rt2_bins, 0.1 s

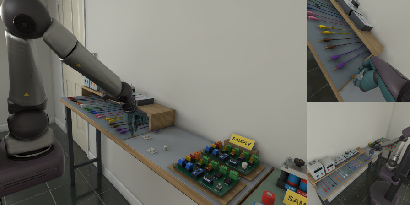R 450 -68 36, 5 2 -100, 90 42 6, 6, tips 15 32 124, 16 62 126, 7 44 74, -10 40 66, -21 39 60. Base. Camera -24 -720 375, 65 72 -24, 75 -66 6

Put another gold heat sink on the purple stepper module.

0 128 128 125 128 127 128 238 128 128 128 128 128 128 128 128 128 128 128 128 128 128 128 128 128 128
